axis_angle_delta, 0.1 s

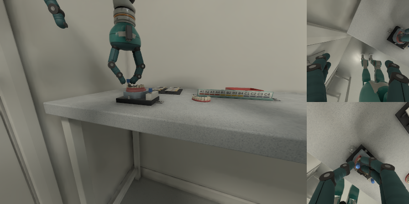R 528 36 70, 0 0 -100, 35 -94 -1, 14, tips 0 -16 146, 12 14 147, -12 15 146. L 452 231 192, 0 0 -100, 0 -100 0, 126, tips 0 75 145, 12 -74 147, -12 -74 147. Base. Camera 186 -10 78, 96 -10 -24, -11 -99 0

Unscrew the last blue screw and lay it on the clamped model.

right position: 0.0 -0.2 0.0; rotation: 0.00 0.00 -1.00 24.0; gripper: 0.7; thumb: 0.0 0.6 0.0; index: 0.0 -0.5 0.0; middle: 0.0 -0.4 0.0
left position: 0.0 0.0 0.0
base: 0.0 0.0 0.0
